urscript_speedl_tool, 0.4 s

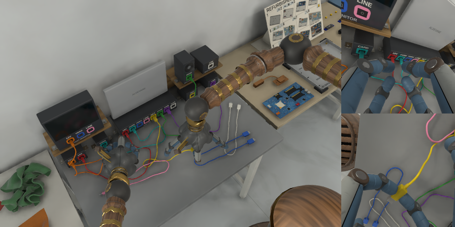R 47 1060 610, 0 100 1, -10 -1 99, 9, tips 0 -14 161, 115 0 177, 0 15 161, -128 0 172. L -252 1035 626, -12 43 89, 14 -88 45, 25, tips 0 23 179, 22 0 179, 0 -22 179, -22 0 179. Base. Camera 1184, -4 80 60, 100 5 0

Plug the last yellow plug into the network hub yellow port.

speedl(in_tool([-0.015, 0.100, -0.040, -0.33, 0.08, -0.94]), a=5) # right
rq_move(255) # right
set_thumb([0.000, 0.000, 0.000]) # right
set_index([0.000, 0.000, 0.000]) # right
set_middle([0.000, 0.000, 0.000]) # right
set_ring([0.000, 0.000, 0.000]) # right
speedl(in_tool([-0.005, 0.000, -0.001, 0.00, 0.00, 0.00]), a=5) # left
rq_move(223) # left
set_thumb([0.000, 0.000, 0.000]) # left
set_index([0.000, 0.000, 0.000]) # left
set_middle([0.000, 0.000, 0.000]) # left
set_ring([0.000, 0.000, 0.000]) # left
set_base([0.000, 0.000, 0.000])
